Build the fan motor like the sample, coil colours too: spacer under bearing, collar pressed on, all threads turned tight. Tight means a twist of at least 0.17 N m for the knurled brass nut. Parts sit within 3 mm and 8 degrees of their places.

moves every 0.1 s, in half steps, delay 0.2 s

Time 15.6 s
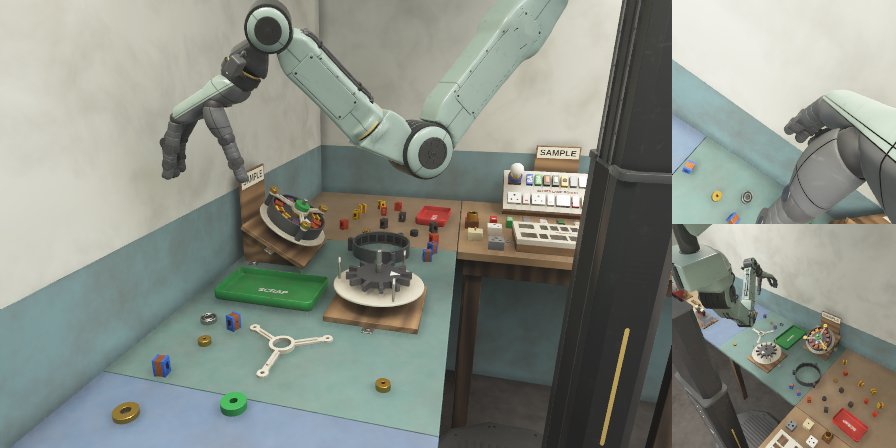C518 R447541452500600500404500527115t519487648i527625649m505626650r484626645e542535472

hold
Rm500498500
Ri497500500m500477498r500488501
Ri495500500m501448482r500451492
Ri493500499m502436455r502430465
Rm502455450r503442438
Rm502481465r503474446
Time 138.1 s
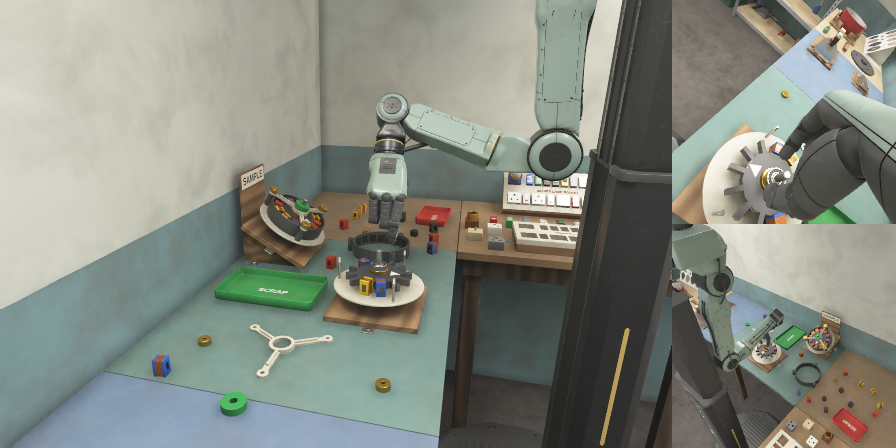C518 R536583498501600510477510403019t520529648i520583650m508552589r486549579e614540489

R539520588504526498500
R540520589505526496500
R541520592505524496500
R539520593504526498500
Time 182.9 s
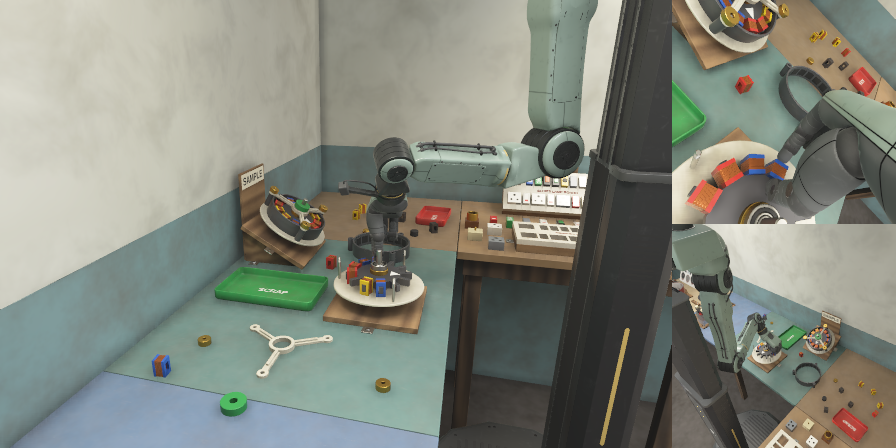C518 R527602505499600490503510599017t519532648i520581650m508554578r486551569e615540497

Ri500499500m500499507r500499506
Rm499501506r500500504
R500486503
R498462506500502500500r500500501
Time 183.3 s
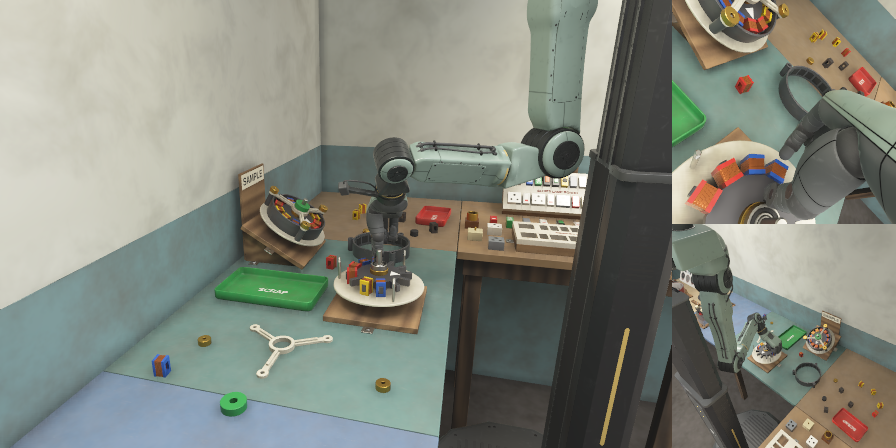C518 R527601505499600490503510599019t519530649i520583650m508552587r486549578e615540497

R495446526500506500500m500500501
R488442559500512500500
R482448582500518500500
R478456594500520500500
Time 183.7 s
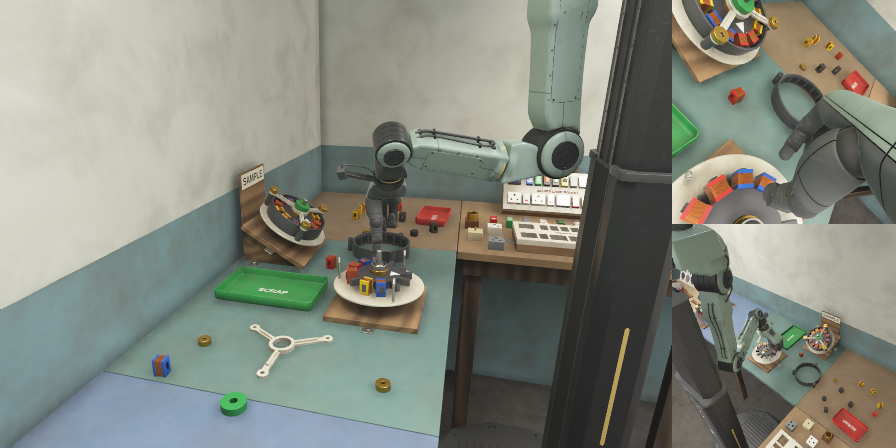C518 R525591512499599490508510599019t519530649i520583650m508552589r486549579e613540496

R479464597500520500500
R480466598500520500500
R479468600501522498500
R479468600503522500500
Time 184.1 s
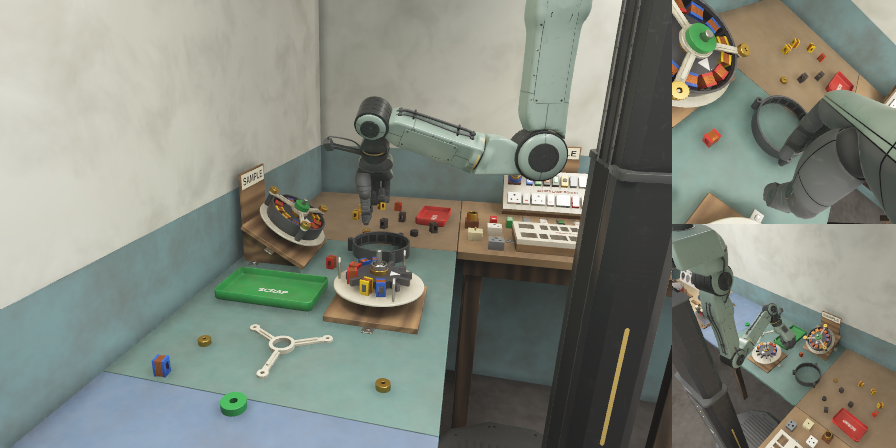C518 R521582533497599488523512597019t519530649i520583650m508552589r486549579e603541494

R479468600503520500500
R477468599500520500500
R477468599500522500500
R479468600503522500500
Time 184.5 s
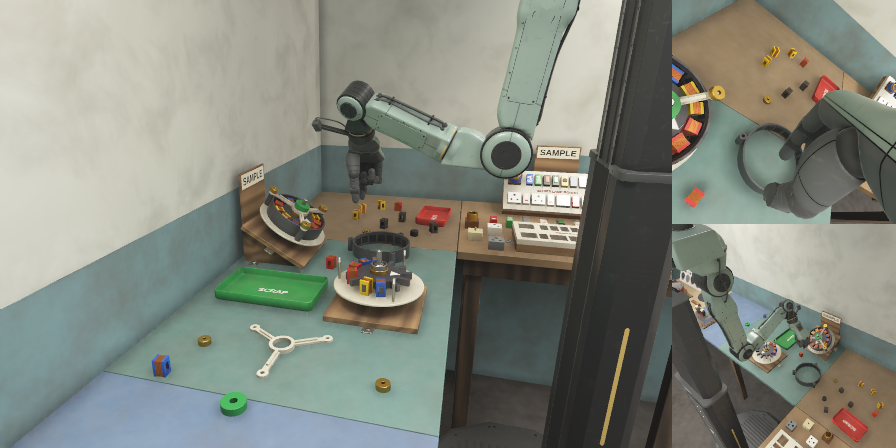C518 R517575555495599488538512592019t519530649i520583650m508552589r486549579e588540500

R482468599503520500500
R483466598500520500500
R486464597500520500500
R487462599502520501500
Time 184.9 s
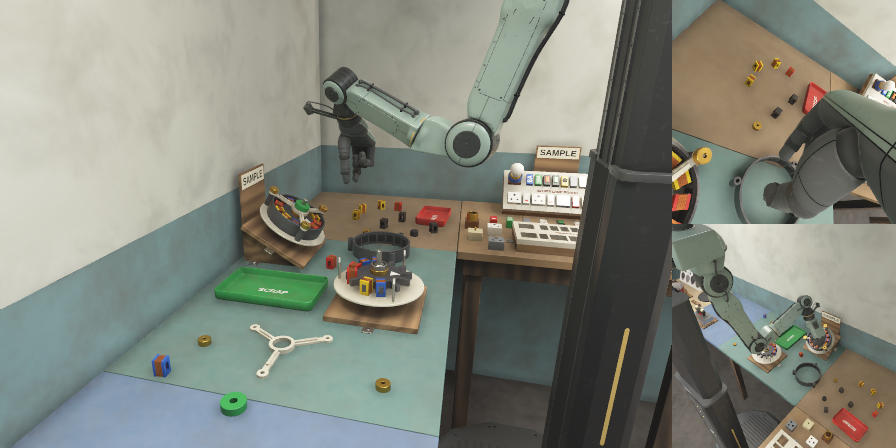C518 R513568576493599489552513584019t519530649i520583650m508552589r486549579e573535512

R493462598502520501500
R497460596500520500500
R500458596500518500500
R503456595502518501500
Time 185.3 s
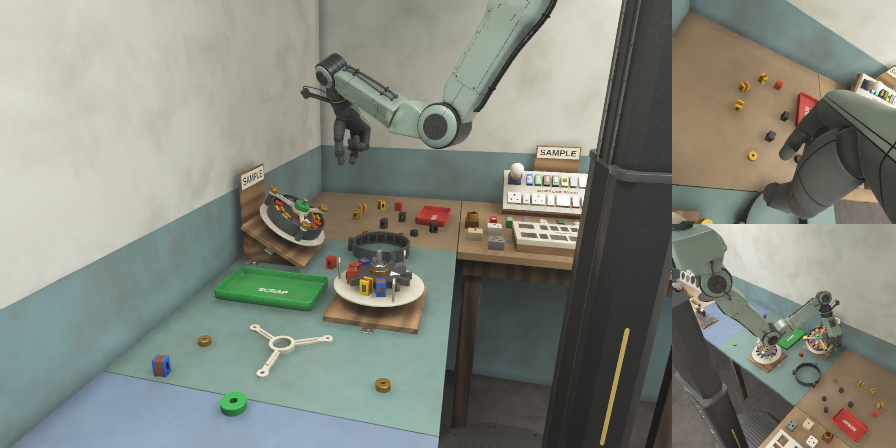C518 R511560598492599489564514575019t519530649i520583650m508552589r486549579e562527527

R507454593502518501500
R511452594502518501500
R514450594502516501500
R516450591500516500500
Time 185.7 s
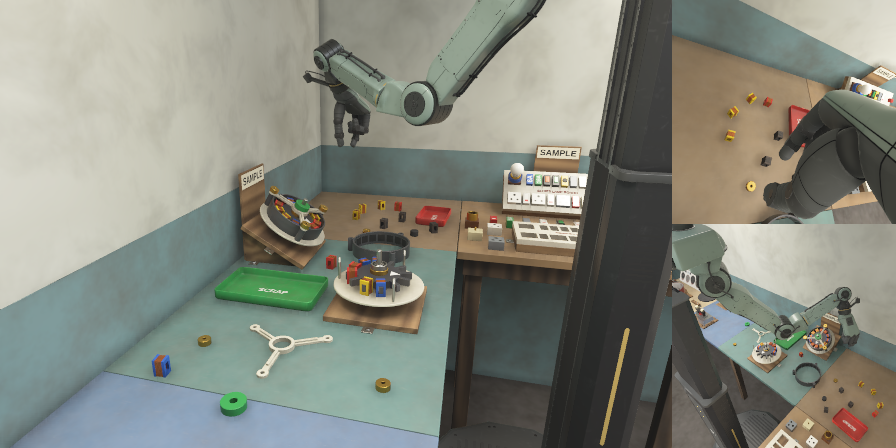C518 R512550620490599490574514566019t519530649i520583650m508552589r486549579e555515543

R520450589500516500500
R524448587500516503500
R527448586500516503500
R530446586502514501500
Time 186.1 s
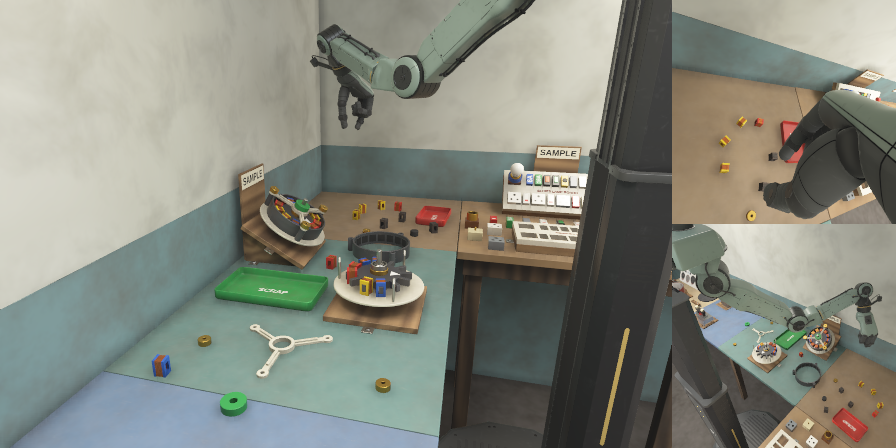C518 R517538640488599491582515556019t519530649i520583650m508552589r486549579e552500559

R532446580502514501500
R531450574502512501500
R527456566502510501500
R521464554502510501500
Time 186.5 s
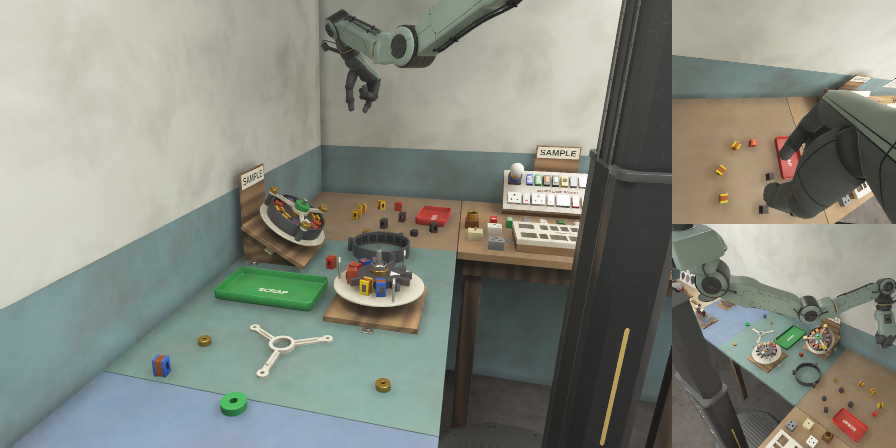C518 R523527658486599492587516547019t519530649i520583650m508552589r486549579e552482573

R515474539
R507486518500502500500
hold
hold
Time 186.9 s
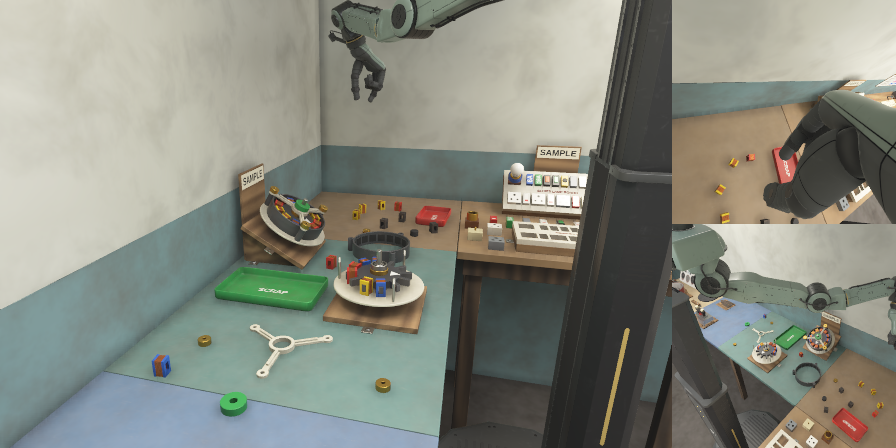C518 R527521667485599492589517542019t519530649i520583650m508552589r486549579e553467580

hold
R500502500
R502508501e500510500
R500516500e500520500
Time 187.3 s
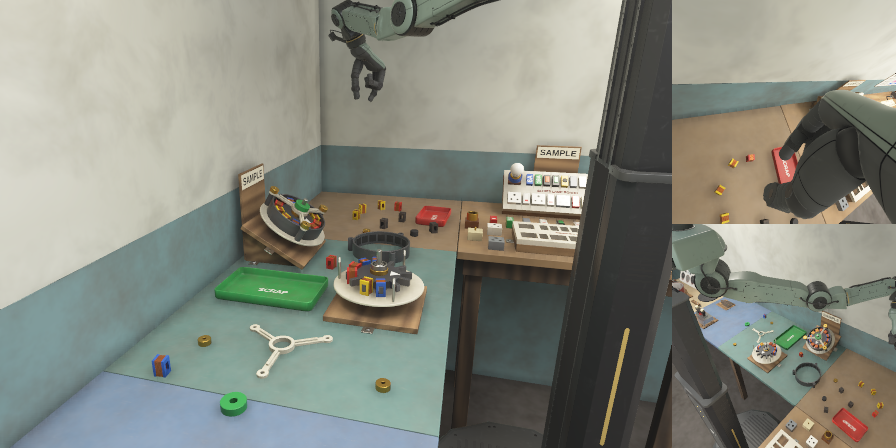C518 R527522666485599493589517542019t519530649i520583650m508552589r486549579e553467579

R500524500e500526497
R498530499e501532498
R500538500e500540500
R500544500e500544500
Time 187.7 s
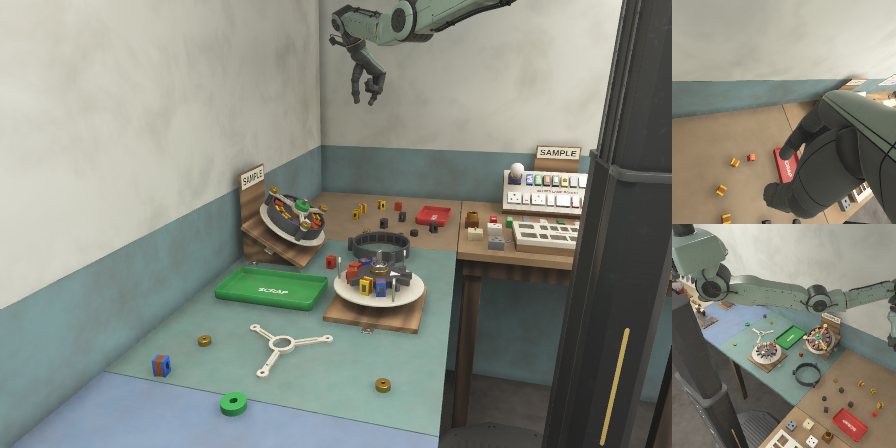C518 R527527666485599493589517542019t519530649i520583650m508552589r486549579e553473579

R500550500e500548500
R500556500e501548498
R500552500e501548498
R500546500e501546498
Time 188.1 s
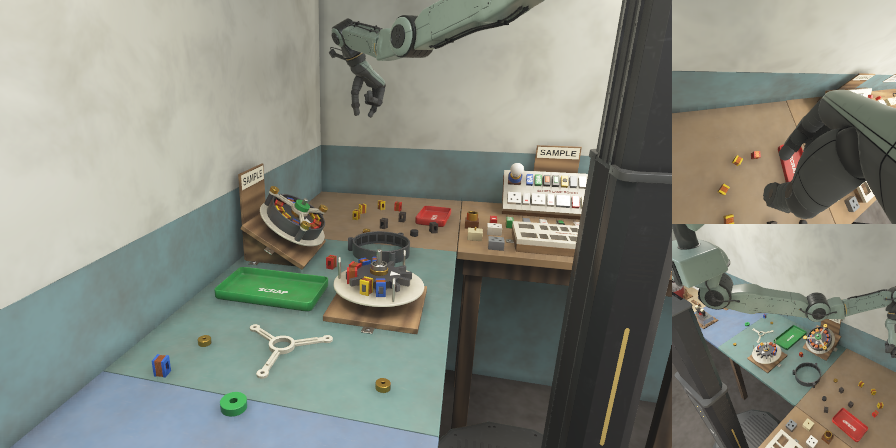C518 R527538667485599493589517542019t519530649i520583650m508552589r486549579e553483579

R500542500e500546500
R500542500e500546500
R500544500e500546500
R500546500e500546500
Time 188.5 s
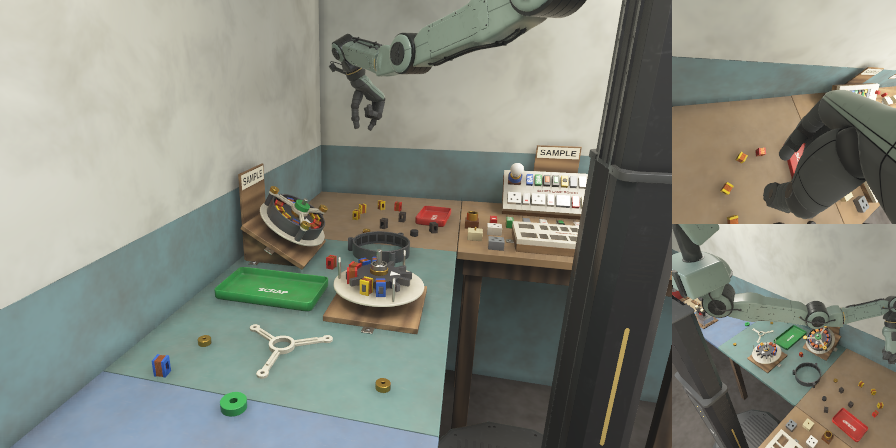C518 R527548667485599493589517543019t519530649i520583650m508552589r486549579e553493579

R500544500e500546500
R500544500e500546500
R500544500e500546500
R498542499e500546500
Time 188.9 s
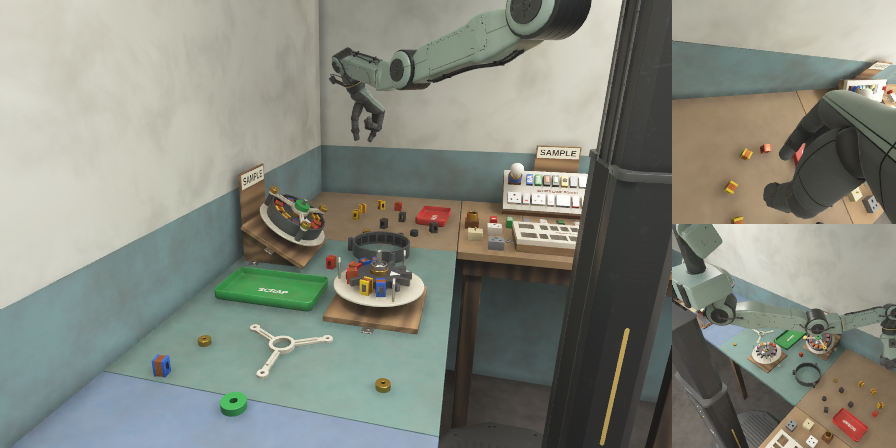C518 R527558667485599493589517543019t519530649i520583650m508552589r486549579e553503579

R498542499e500546500
R500542500e500546500
R501544498e500544500
R500544500e500542500
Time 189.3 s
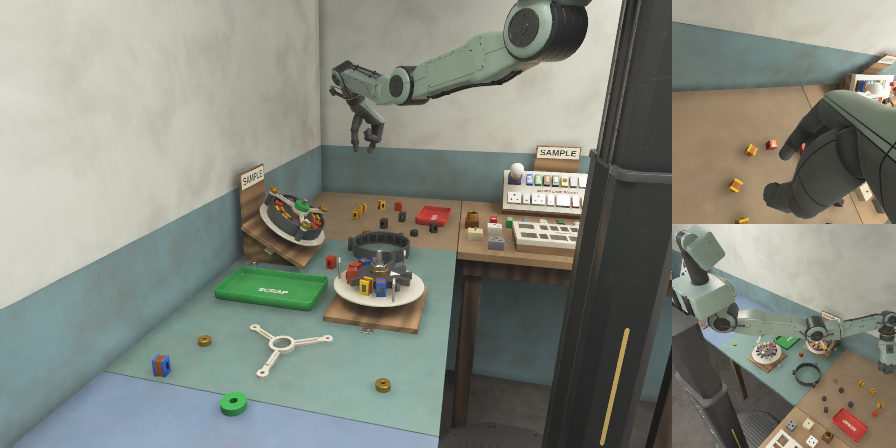C518 R527568666485599493589517543019t519530649i520583650m508552589r486549579e553513579

R500542500e500544500
R500540500e500546500
R500544500e500546500
R500546500e500544500
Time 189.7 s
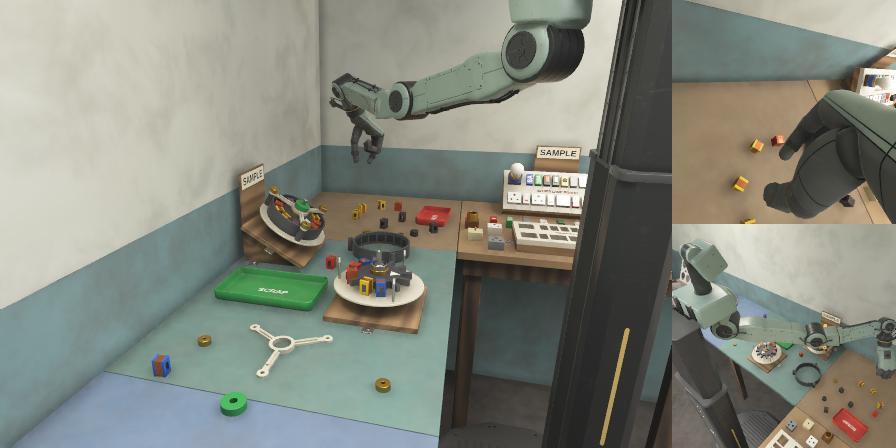C518 R527578666485599493589517542019t519530649i520583650m508552589r486549579e553523579

R500544500e500546500
R500544500e500546500
R500544500e500546500
R500544500e500546500
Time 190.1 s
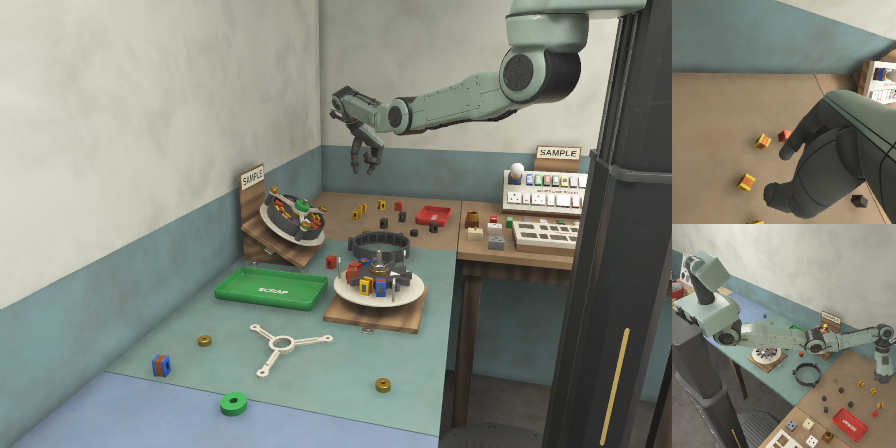C518 R527588667485599493589517542019t519530649i520583650m508552589r486549579e553532579

R500542500e500546500
R500538500e500544500
R500532500e500542500
R500524500e500532500
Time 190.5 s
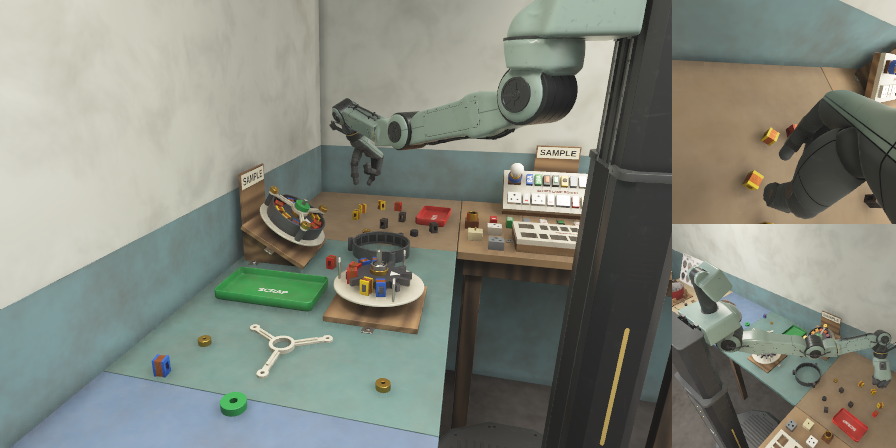C518 R527597667485599493589517542019t519530649i520583650m508552589r486549579e553542579

R501516498
R501508498
hold
hold
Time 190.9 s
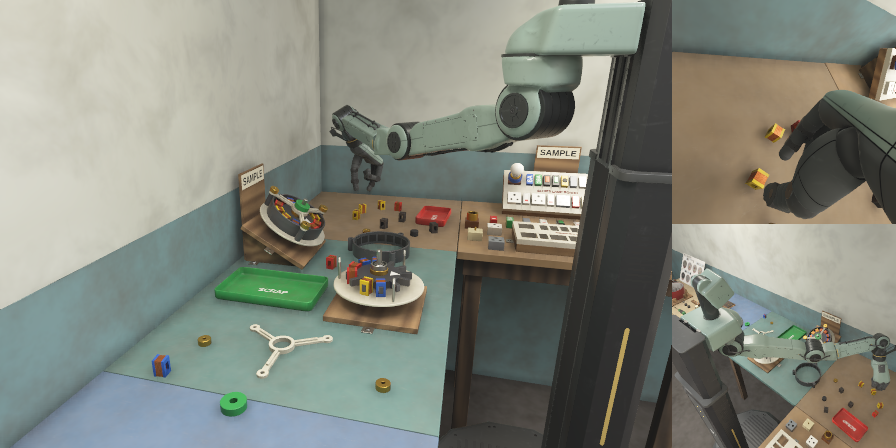C518 R527601667485599493589517542019t519530649i520583650m508552589r486549579e553547579

hold
R498526499
R500552497502502501500
R500558497
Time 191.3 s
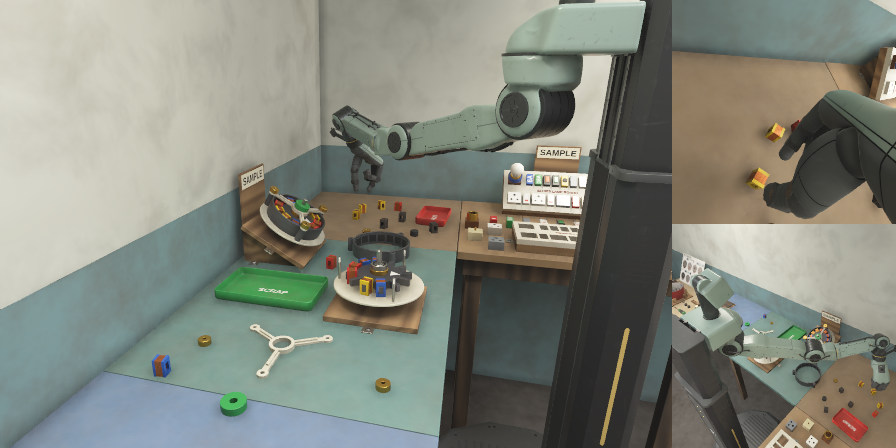C518 R527603666485599493589517542019t519530649i520583650m508552589r486549579e553547579

R500552500
R500540500
R500530500
R500516500
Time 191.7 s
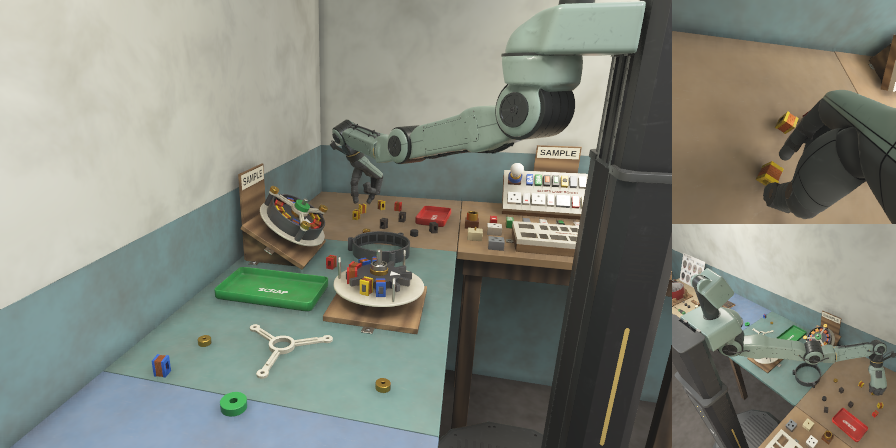C518 R527615666485599493589517542019t519530649i520583650m508552589r486549579e553549579

hold
hold
R499498502t500503500i500499500
Rt500506500i500496500
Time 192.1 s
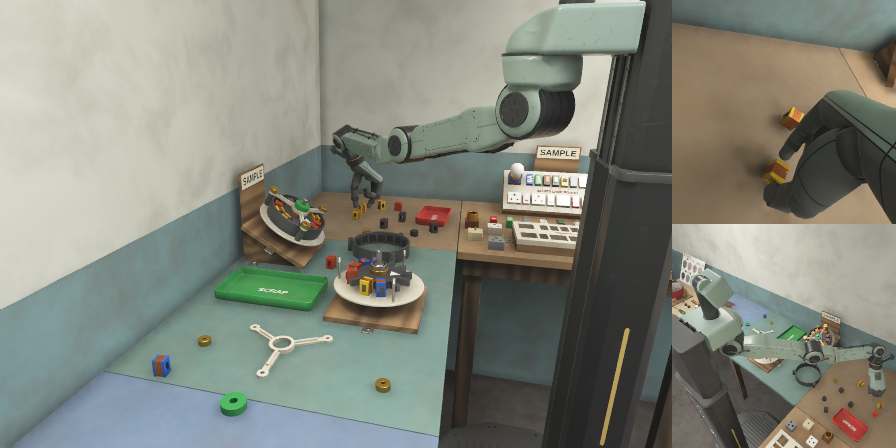C518 R527617666485599493589517542019t519530649i520583650m508552589r486549579e553549579

Rt500506500
Rt500505500i500495500
Rt500505500i501495500
Rt500505500i501495500
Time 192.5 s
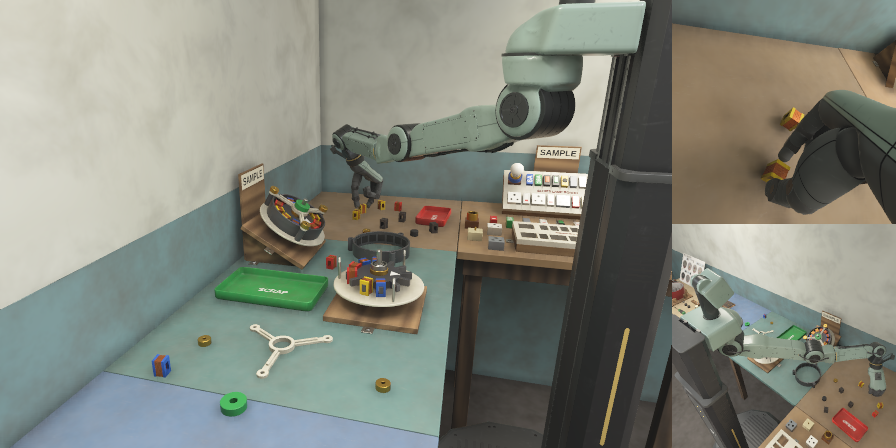C518 R527617666485599493589517542011t520536649i520579650m508552589r486549579e553548579

Rt500502500i501495500
Rt500503499i500497499
Rt501507497i501494498m500500497r500500497
Rt501509497i501494498m500500496
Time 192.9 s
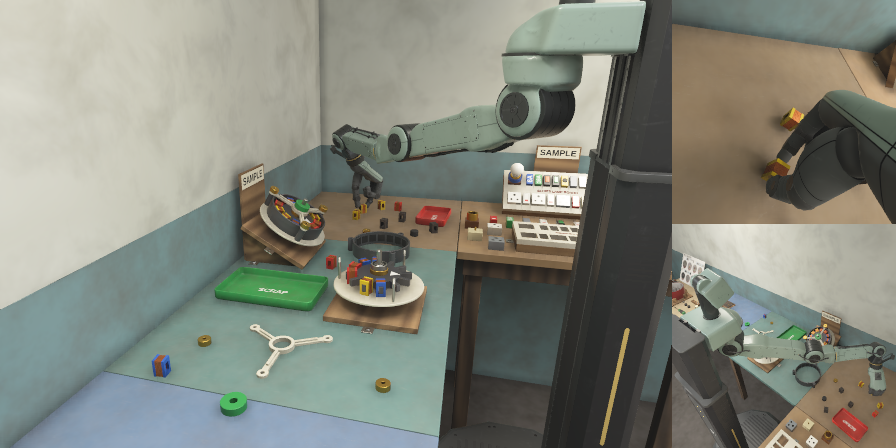C518 R527617666485599493589517542008t519538649i521576650m508553589r486549579e553548579

R500496500t501509498i501492498r500500496
R501492498m500500496r500500497
R501492498m500500496r500500497
Rm500500496r500500497
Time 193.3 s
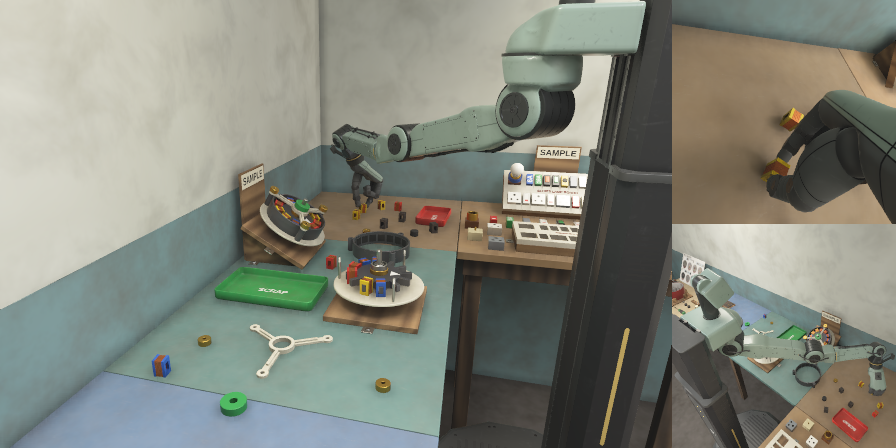C518 R527616666485599493589517542006t520540649i521576650m508553585r487549575e553549579

Rm500500496r500501497
hold
Rm500500497r500501497
R500494500m500500497r500501497
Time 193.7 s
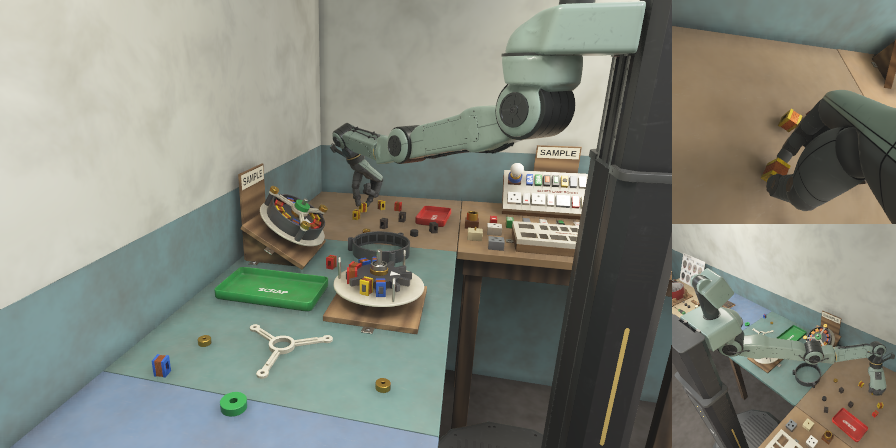C518 R527615666485599493589517542006t520540649i521577650m508553580r486550571e553549579

R500484500e499480502
R500472500m500501498r500501498e499464502
R498462499e499458502
R500456497e500458500
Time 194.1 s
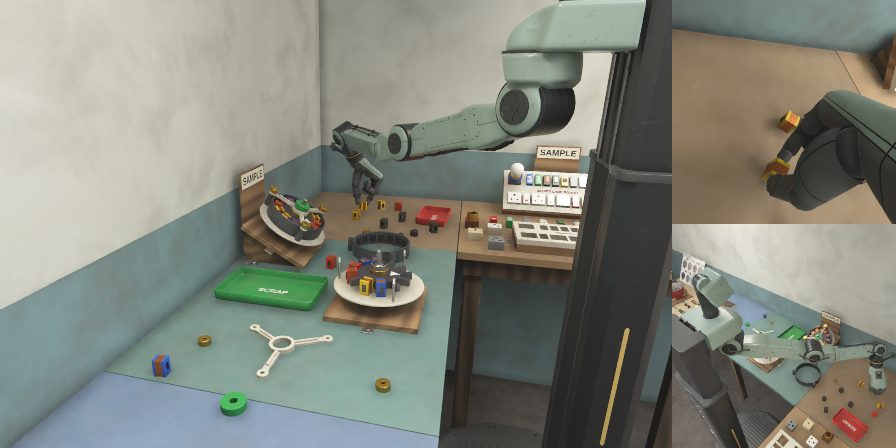C518 R527612666485599493589517542006t520540649i521577650m508553577r486551568e553545579

R500446500e500456500
R500444500e500456500
R501448498e500456500
R501454498e500456500
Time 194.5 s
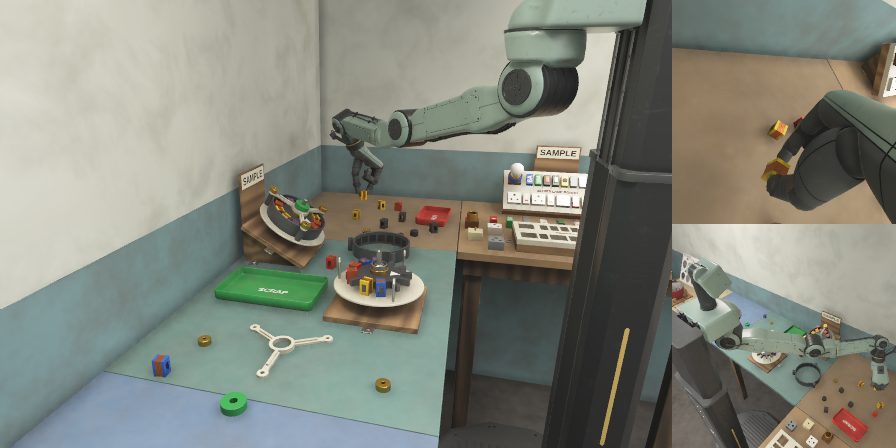C518 R527601666485599493589517542007t520540649i521577650m508554576r486551567e553536579

R500458500e499454502
R500460500e499454502
R500454500e500456500
R500454500e500456500
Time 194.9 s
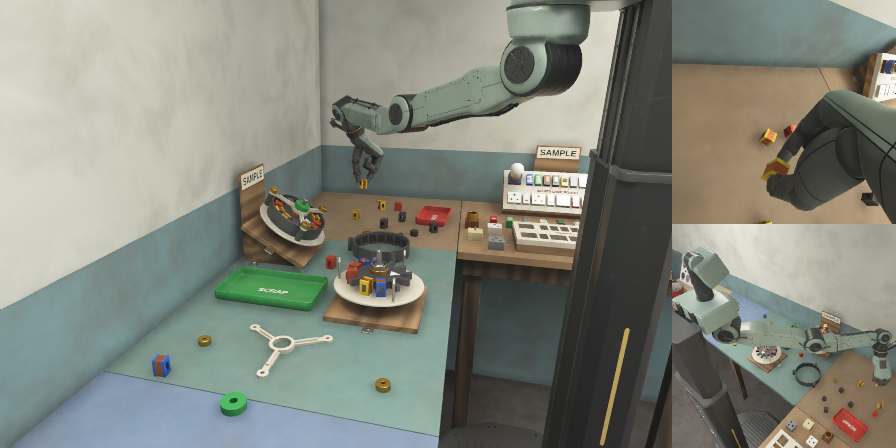C518 R527592666485599493589517542007t520540649i521577650m508554576r486551567e553528579

R501458498e500456500
R501456498e500456500
R500454500e500454500
R500454500e499454502
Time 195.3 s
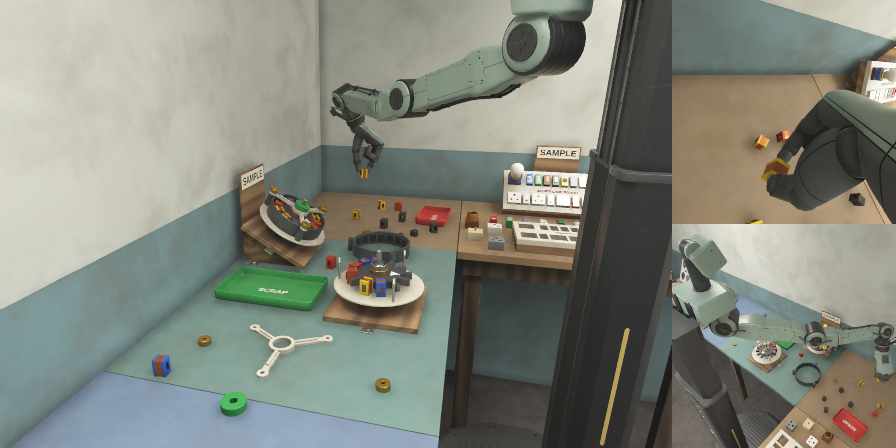C518 R527581666485599493589517542007t520540649i521577650m508554576r486551567e553516579

R500456500e499454502
R500456500e500456500
R500460500e500456500
R500466500e499454502
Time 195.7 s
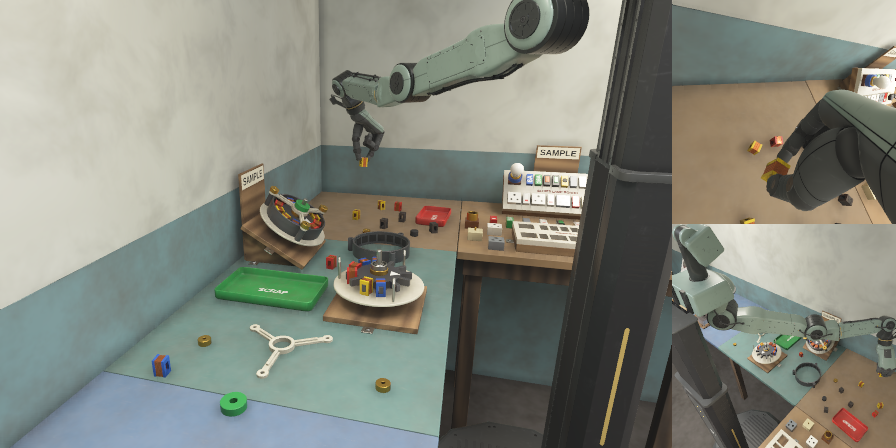C518 R527571666485599493589517542007t520540649i521577650m508554576r486551567e553506579

R498476499e499462502
R500488497e499482502
R501496498e499498502
hold
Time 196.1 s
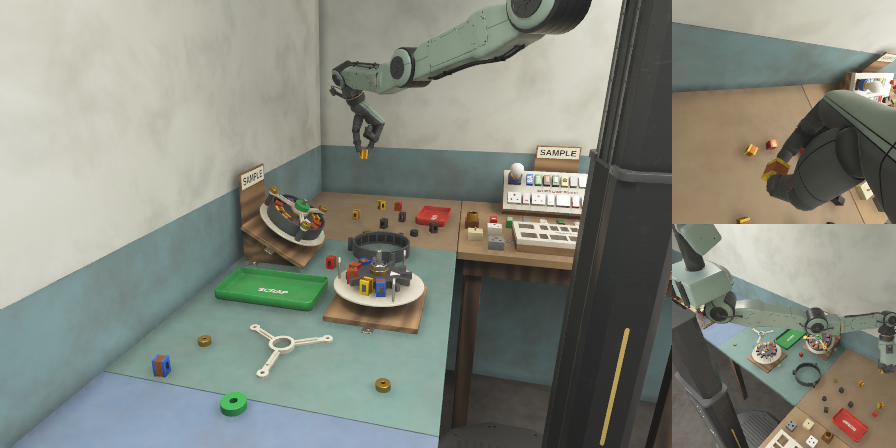C518 R527566666485599493589517542007t520540649i521577650m508554576r486551567e553498579

hold
hold
hold
R497500490500494500500
R496500479500490500500
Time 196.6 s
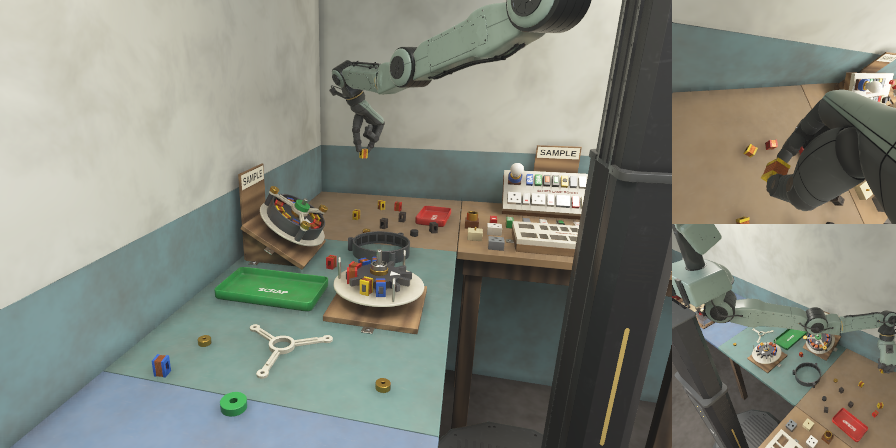C518 R527566666485599493589517542007t520540649i521577650m508554576r486551567e553499579

R498504473500488500500
R497504470500486500500
R496504462500482500500
R496504456500478500500
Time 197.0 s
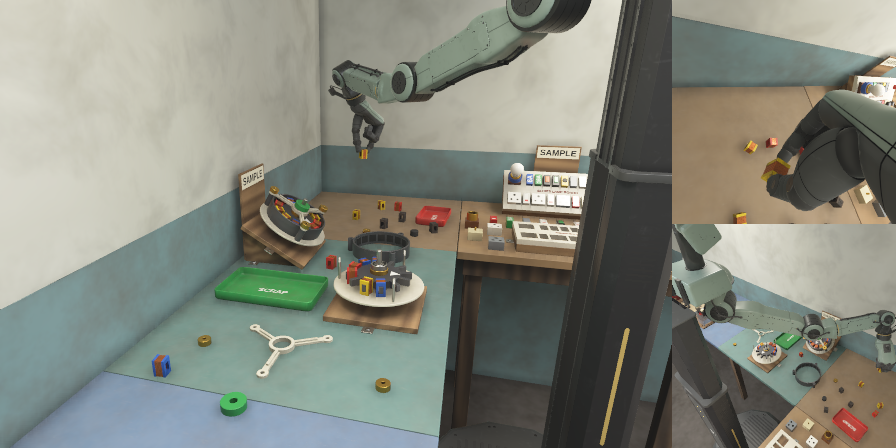C518 R526566662485599492586517548007t520540649i521577650m508554576r486551567e555513573

R495506451498476499500
R494506442498472499500
R493506437500468500500
R492508431500466500500
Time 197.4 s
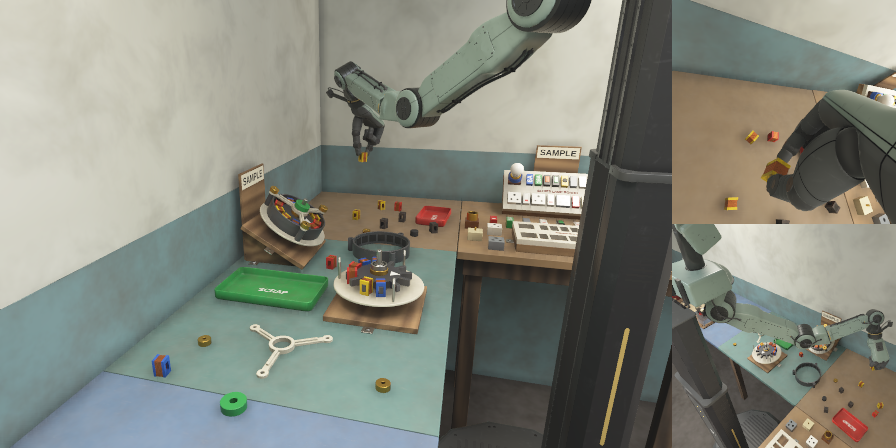C518 R525567652487599490576516563007t520540649i521577650m508554576r486551567e558529563

R492508428498464499500
R492508428498464499500
R490508427497464500500
R492510428497464500500
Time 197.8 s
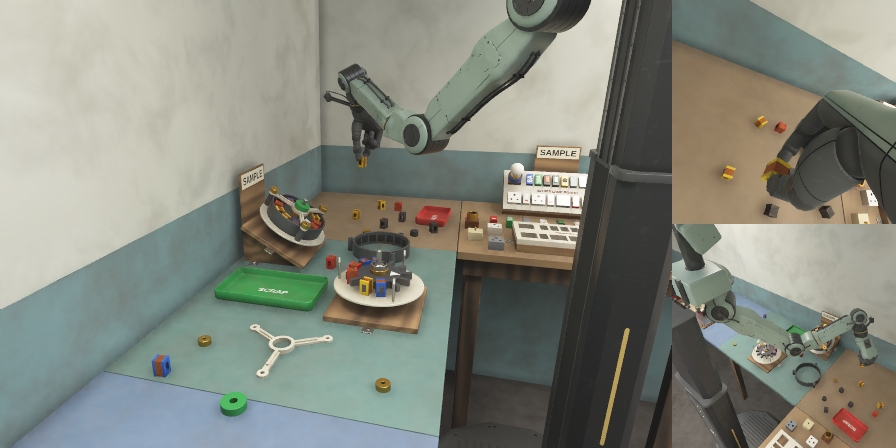C518 R524569636490599487557516581007t520540649i521577650m508554576r486551567e562543551

R492510428498464499500
R492508428498464499500
R490508427499464502500
R490508427499464502500
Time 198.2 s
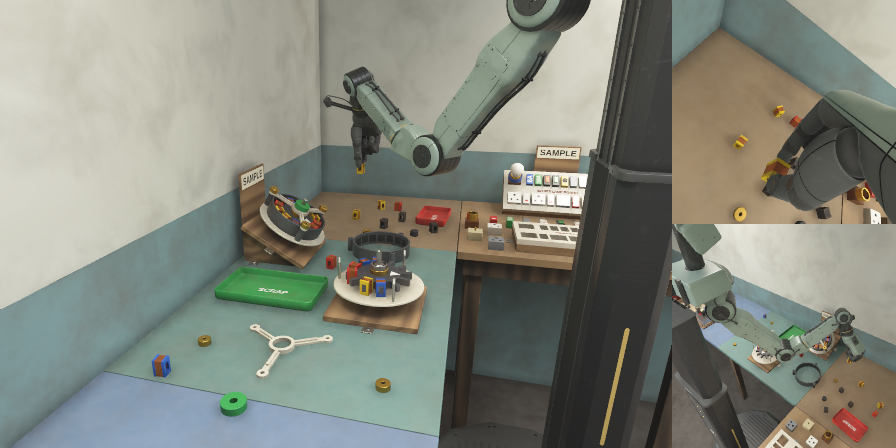C518 R522571620495599485533516593007t520540649i521577650m508554576r486551567e566553539

R493508427498464499500
R493508427498464499500
R492508428497464500500
R490508427497464500500
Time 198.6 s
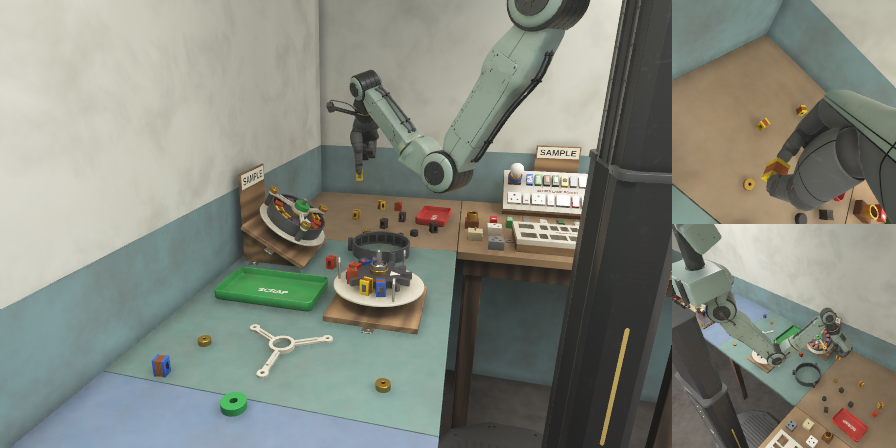C518 R520572604499599484505516599007t520540649i521577650m508554576r486551567e572560528

R490508427497464500500
R490508427497464500500
R492508428500464500500
R492508428500464500500
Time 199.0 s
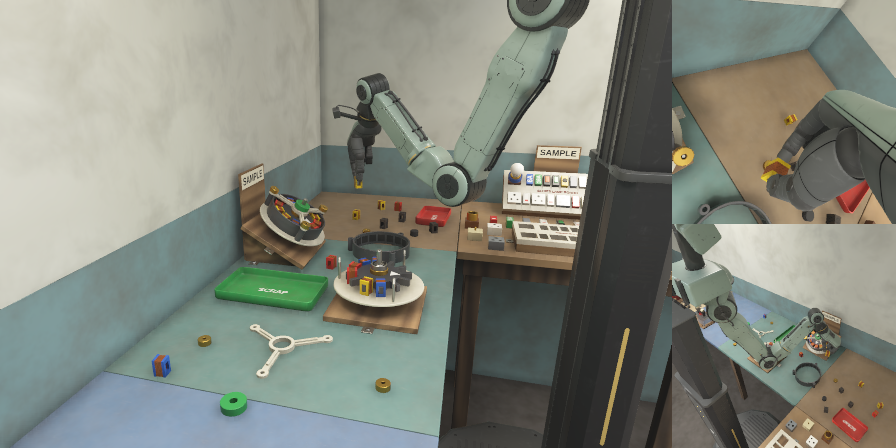C518 R518574587504599484478516596007t520540649i521577650m508554576r486551567e577564519

R492508428497466500500
R490508427497464500500
R492508426497464500500
R493508427497464500500
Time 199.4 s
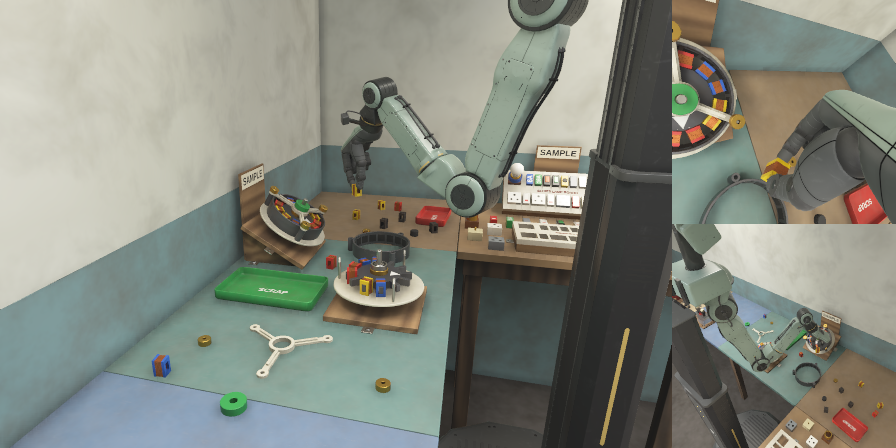C518 R517576571508599486452516586007t520540649i521577650m508554576r486551567e583567511

R492508428500464500500
R490508427500464500500
R492508426497464500500
R493508427497464500500
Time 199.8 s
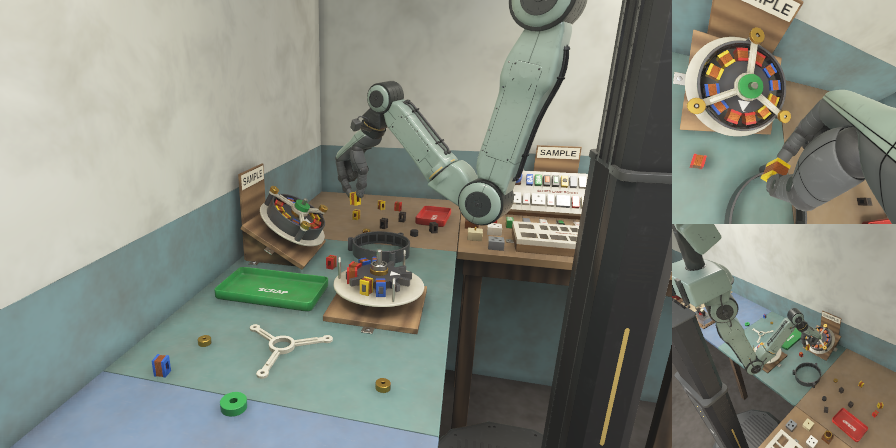C518 R515578555512599489430516570007t520540649i521577650m508554576r486551567e589569504

R493508427497464500500
R493508427497464500500
R492508428499466502500
R490508427499466502500
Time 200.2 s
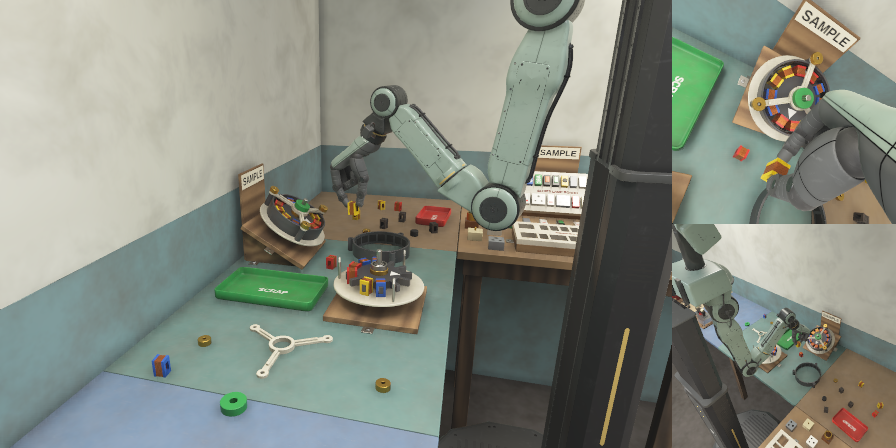C518 R514580539515599492414517547007t520540649i521577650m508554576r486551567e594570499

R492508426498464499500
R493508427498464499500
R493508427497464500500
R492508426497464500500
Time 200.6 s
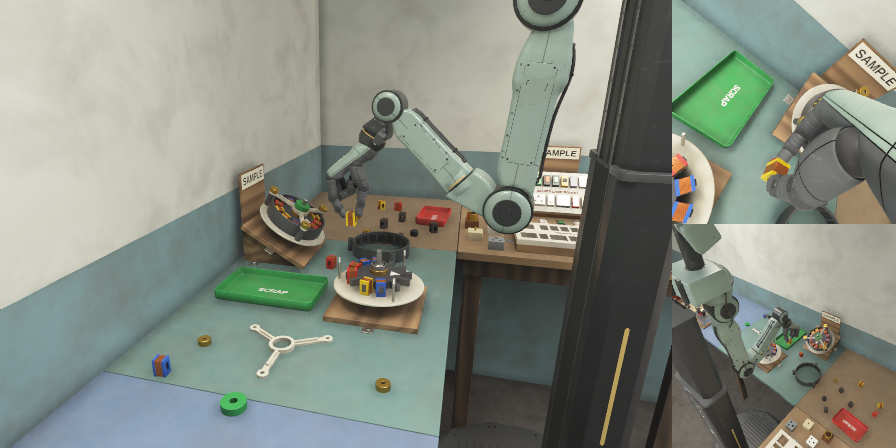C518 R512581522517599497404517522007t520540649i521577650m508554576r486551567e597570496

R492508426497464500500
R493508427497464500500
R493508427497464500500
R493508427500464500500
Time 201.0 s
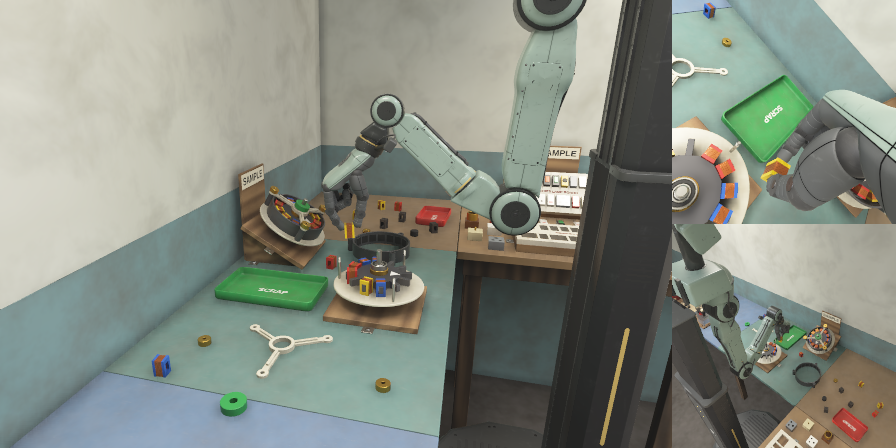C518 R510583506517599501402517495007t520540649i521577650m508554576r486551567e598570495

R490508427500464500500t502507498
R490510427497466500500
R492516431497466500500
R494530445497474500500
